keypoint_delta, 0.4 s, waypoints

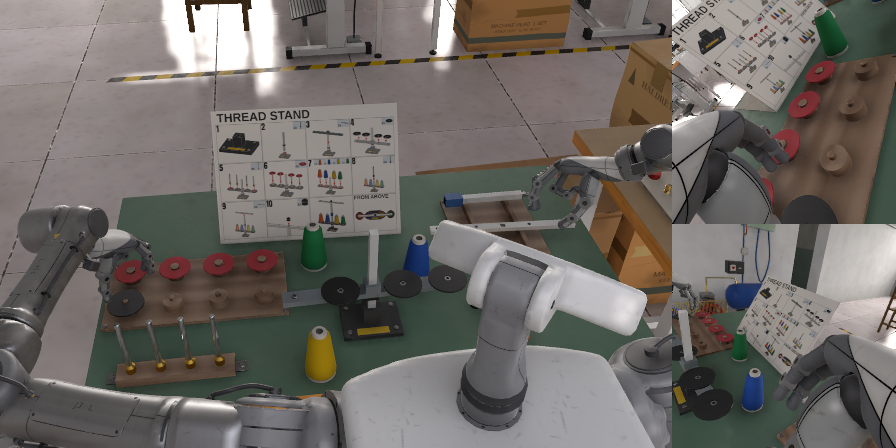R 388 785 975, -43 88 -22, -66 -14 74, 44, tips 14 21 134, 26 81 135, 7 81 136, -11 43 71. L -418 938 957, 1 100 0, -54 1 -84, 83, tips 11 -1 134, 25 -101 135, 7 -101 135, -11 -44 71. Base. Camera 1028, -1 64 77, 100 1 0

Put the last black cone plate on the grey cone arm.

R500500500503501497497500503t500500500r500501499 L482533503498499498499500498t500500500m500500500r500500500 B500500500
